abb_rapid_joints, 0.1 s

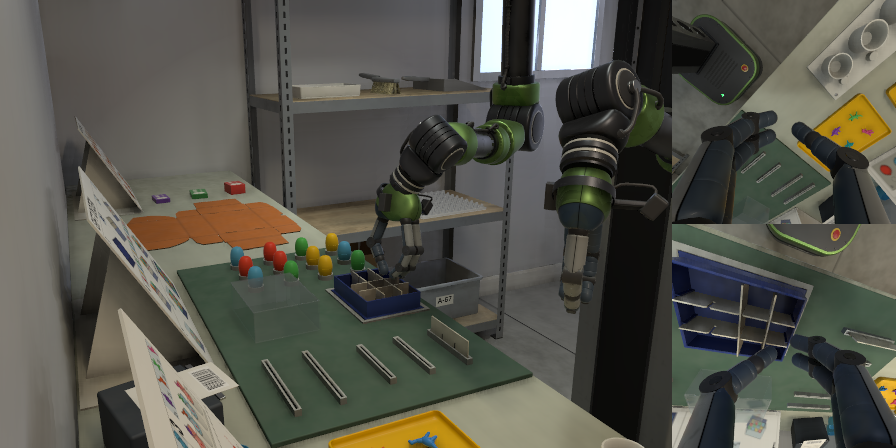R joints -30 -12 110 -38 -91 -80, 411 -106 890, 19 13 -97, -37 93 6, 15, tips 0 -16 145, 12 15 147, -12 16 147. L joints 6 -19 131 -21 -78 -148, 378 290 981, 0 0 -100, 77 64 0, 16, tips 0 17 146, 12 -16 146, -12 -16 146. Torso joints 736. Base. Camera 905 803 1266, -38 -88 -27, -92 40 -2
T_ROB_R: MoveAbsJ [-29.8,-12.2,109.6,-38.1,-90.9,-79.9], vmax, fine, tool0;
T_ROB_R: g_MoveTo 14.7;
T_ROB_R: Set_thumb [0.0,-16.4,145.1];
T_ROB_R: Set_index [11.5,15.3,146.6];
T_ROB_R: Set_middle [-11.5,15.6,146.8];
T_ROB_L: MoveAbsJ [5.8,-19.1,131.1,-21.3,-78.0,-147.9], vmax, fine, tool0;
T_ROB_L: g_MoveTo 15.8;
T_ROB_L: Set_thumb [0.0,17.1,145.6];
T_ROB_L: Set_index [11.5,-15.7,146.4];
T_ROB_L: Set_middle [-11.5,-15.7,146.4];
Set_torso [736.3];
Set_base [0.0,0.0,0.0];

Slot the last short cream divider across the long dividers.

T_ROB_R: MoveAbsJ [-35.2,-11.8,109.3,-36.7,-83.3,-89.3], vmax, fine, tool0;
T_ROB_R: g_MoveTo 15.7;
T_ROB_R: Set_index [11.5,15.4,146.6];
T_ROB_R: Set_middle [-11.5,15.7,146.8];
T_ROB_L: g_MoveTo 15.4;
T_ROB_L: Set_thumb [0.0,17.1,145.7];
T_ROB_L: Set_index [11.5,-15.8,146.3];
T_ROB_L: Set_middle [-11.5,-15.8,146.3];
Set_base [0.0,0.1,0.0];
